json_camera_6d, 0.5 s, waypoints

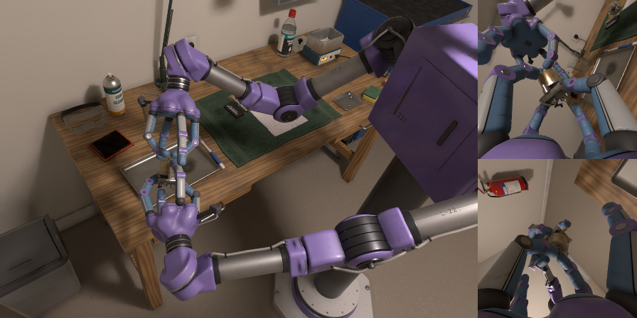R -187 -5 914, -12 99 1, 89 11 44, 3, tips 0 -11 163, 116 0 176, 0 12 164, -116 0 177. L -191 58 911, -26 -74 62, 88 8 47, 38, tips 0 27 176, 60 0 179, -2 -30 178, -59 0 178. Camera 993, 10 -66 -75
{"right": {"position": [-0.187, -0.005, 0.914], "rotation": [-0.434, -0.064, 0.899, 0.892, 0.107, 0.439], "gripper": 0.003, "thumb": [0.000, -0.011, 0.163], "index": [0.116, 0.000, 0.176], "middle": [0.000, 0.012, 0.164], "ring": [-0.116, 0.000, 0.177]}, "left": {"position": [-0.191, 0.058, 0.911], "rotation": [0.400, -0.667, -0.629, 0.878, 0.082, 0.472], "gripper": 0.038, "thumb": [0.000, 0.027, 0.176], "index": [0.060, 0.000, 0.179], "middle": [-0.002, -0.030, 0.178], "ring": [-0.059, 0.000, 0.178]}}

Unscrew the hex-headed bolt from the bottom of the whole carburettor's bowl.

{"right": {"position": [-0.186, -0.010, 0.915], "rotation": [-0.928, -0.120, 0.352, 0.350, 0.034, 0.936], "gripper": 0.000, "thumb": [0.000, 0.012, 0.141], "index": [0.116, 0.000, 0.176], "middle": [0.000, -0.022, 0.128], "ring": [-0.116, 0.000, 0.177]}, "left": {"position": [-0.191, 0.058, 0.911], "rotation": [0.400, -0.666, -0.630, 0.878, 0.081, 0.472], "gripper": 0.023, "thumb": [0.000, -0.001, 0.160], "index": [0.059, 0.000, 0.179], "middle": [-0.001, 0.021, 0.135], "ring": [-0.059, 0.000, 0.178]}}
